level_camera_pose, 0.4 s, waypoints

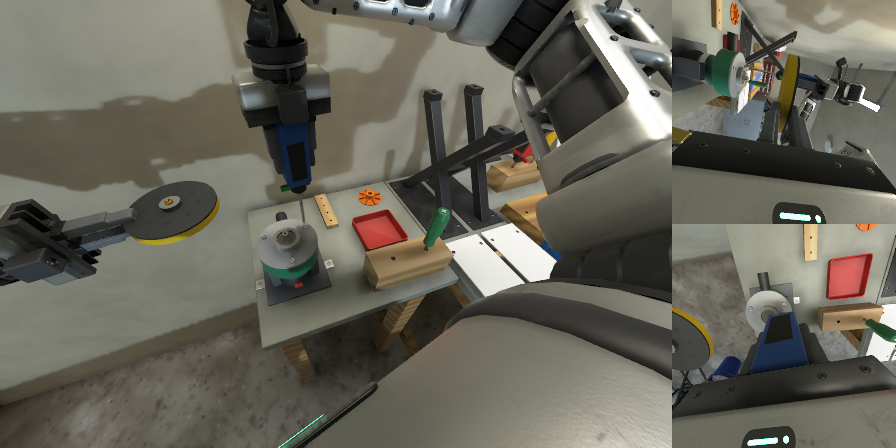R -67 199 316, 0 100 0, 90 0 43, 42. L -296 239 218, 90 0 43, 0 -100 0, 13. Base. Head -30 48. Camera 499, 0 74 67, 100 0 0
R483550329500600500590500543042 L426560305590500543500400500013 B500500500 E500500

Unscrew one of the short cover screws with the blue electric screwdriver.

R483550329500600500590500543032 L426560304590500543500400500000
